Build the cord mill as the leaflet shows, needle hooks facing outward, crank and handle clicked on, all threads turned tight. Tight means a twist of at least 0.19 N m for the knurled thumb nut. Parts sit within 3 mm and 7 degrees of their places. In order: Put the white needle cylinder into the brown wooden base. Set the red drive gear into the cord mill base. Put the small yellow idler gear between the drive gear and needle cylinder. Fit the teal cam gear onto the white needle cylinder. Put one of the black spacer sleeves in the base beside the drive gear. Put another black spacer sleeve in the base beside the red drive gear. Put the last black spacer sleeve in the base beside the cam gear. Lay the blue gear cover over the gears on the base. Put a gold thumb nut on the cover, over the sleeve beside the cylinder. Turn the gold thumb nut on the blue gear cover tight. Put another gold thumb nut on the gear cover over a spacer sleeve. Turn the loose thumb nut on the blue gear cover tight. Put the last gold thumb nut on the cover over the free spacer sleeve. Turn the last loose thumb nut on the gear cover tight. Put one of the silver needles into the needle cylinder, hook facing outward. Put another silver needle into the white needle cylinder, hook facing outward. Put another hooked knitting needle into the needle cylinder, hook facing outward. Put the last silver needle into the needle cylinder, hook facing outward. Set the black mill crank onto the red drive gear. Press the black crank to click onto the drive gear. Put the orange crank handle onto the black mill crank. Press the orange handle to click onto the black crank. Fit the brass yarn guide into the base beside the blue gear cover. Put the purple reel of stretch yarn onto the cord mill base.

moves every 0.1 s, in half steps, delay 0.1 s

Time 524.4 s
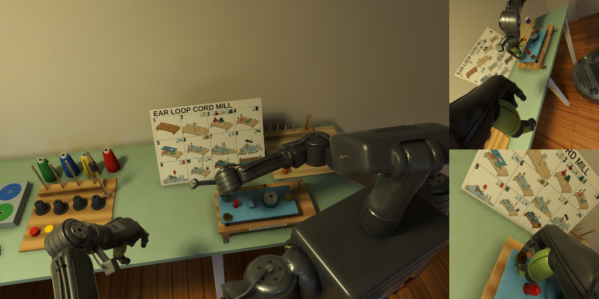C545 R492727422500600499501501600009t515530624i516563625m507545563r490542556l478542551e565676425 L435692351501600500440500420025t515481625i515426625m507456574r490460566l479461560e452653269

hold
hold
Rt502512497i502486496r500501499
Rt501504499i501495499
Rt500499500i500501500r500499500
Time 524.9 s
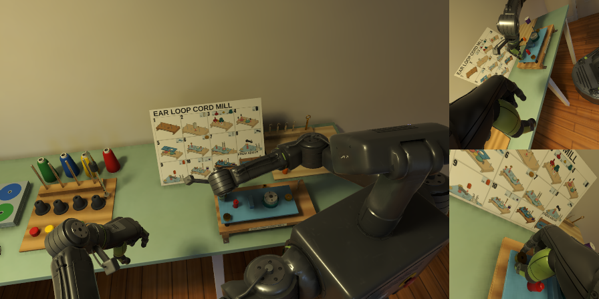C545 R492727422500600500513500599009t516530624i516563625m507545563r490543556l478542551e561675422 L436692351501600500439500420025t515481625i515426625m507456574r490459566l479461560e452653269

Rt500497500i500503500r500499501
Rt500495500i500504500
hold
hold
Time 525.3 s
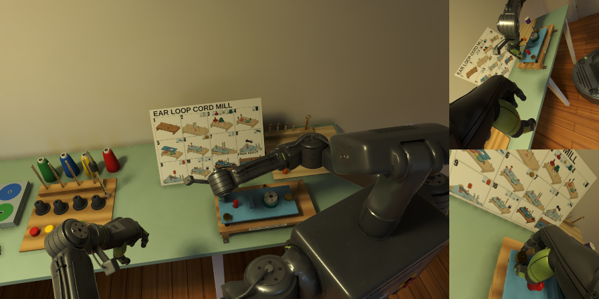C545 R492727421500600500513500599015t516527624i516568626m507545563r490542557l478542551e561675422 L435692351501600500440500420025t515481625i515426625m507456574r490459566l479461560e452653269

Ri500501500m500499504r500499502l500499501
Rt500499500m500498507r500499504l500499503
Rm500498508l500499504
R504496501500498500500m500500506r499501505l501497504
